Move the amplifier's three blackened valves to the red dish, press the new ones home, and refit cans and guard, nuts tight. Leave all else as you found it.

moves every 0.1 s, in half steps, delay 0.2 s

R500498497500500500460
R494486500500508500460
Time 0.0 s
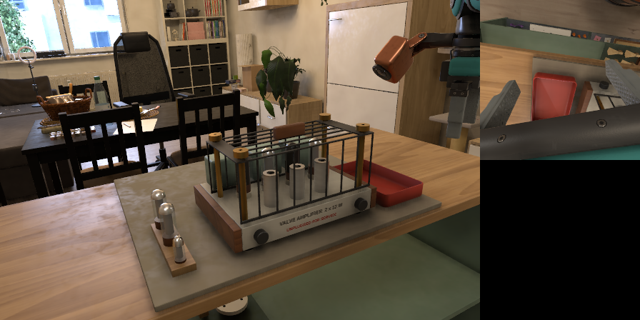C520 R604549405500600500432500426110

R484466504500518500460
R466444513500530500460
R443432522500534500474
R422428531500538500500
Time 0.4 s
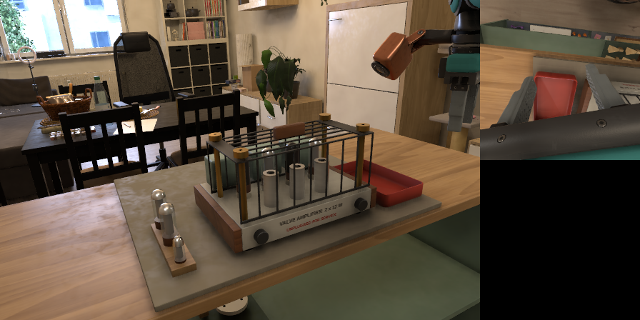C520 R602545406500600500427500432043

R408428535500538500500
R401430538502538501500
R397434540502538501500
R397446541502538501500
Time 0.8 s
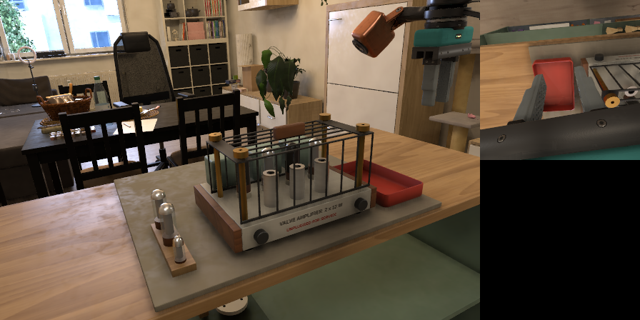C520 R589534412500600499414500449038

R397462541500538500500
R413488535500536500500
R437514523500536500500
R465524509502530501500
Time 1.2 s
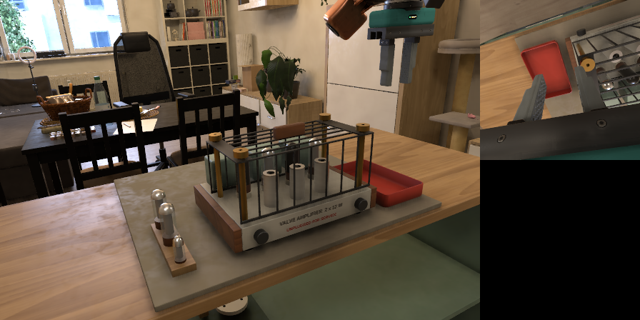C520 R573528419501600500405500468038

R485518502
R494508499
hold
hold
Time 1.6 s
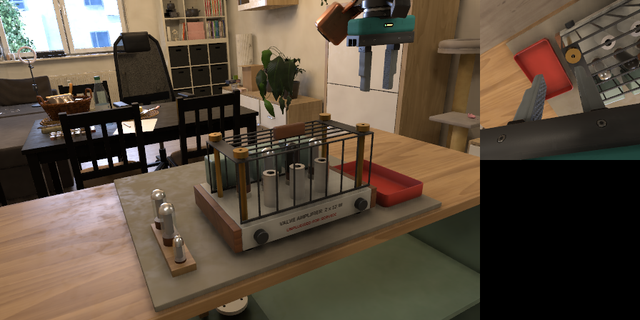C520 R569531420500600500402500480038

hold
hold
hold
R501496496
R501494494
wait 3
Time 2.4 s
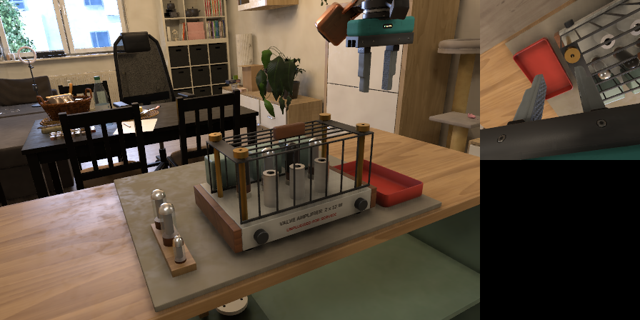C520 R569531420500600500402500480038

R498498498500502500500
R493504496500514500500
R485514495500526502500
R477546494500534502500
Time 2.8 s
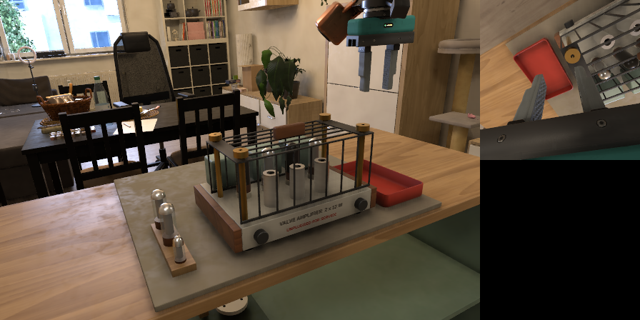C520 R569531420500600500402500482038

R471576492500538502500
R474590494500538500500
R482582493500538500500
R492564496500528500500
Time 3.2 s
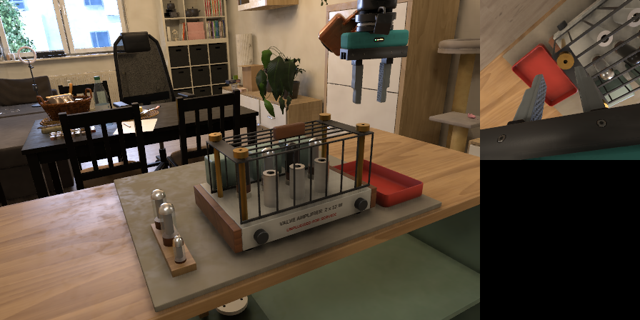C520 R565541420499600500400499502038

R496546496500524500500
R500528498500552500500
R500512498500590500500
R500502498500624500500
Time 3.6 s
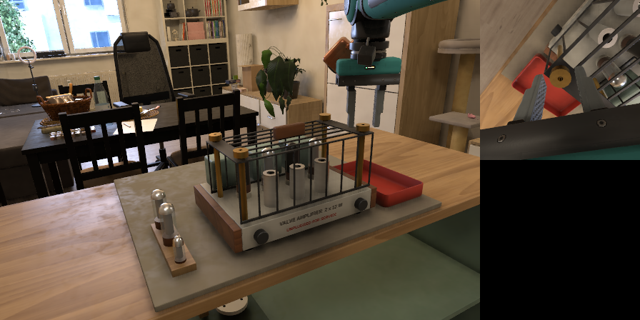C520 R563550419500600499402500520038

R499498496500638500500
R500498496501644497500
R500498497500644497500
R500498497500644497500
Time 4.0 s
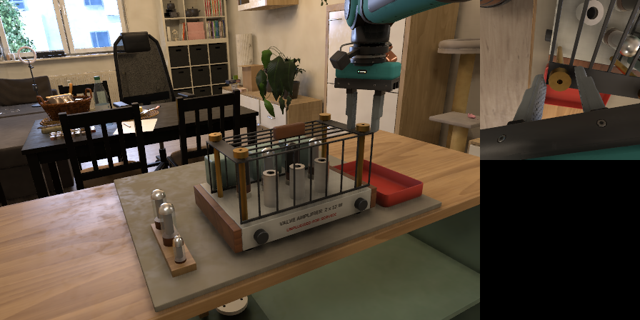C520 R563551419499600500438500579038

R501496498500644500500
R501496498500646500500
R500496498500638500500
R500498498500600500500
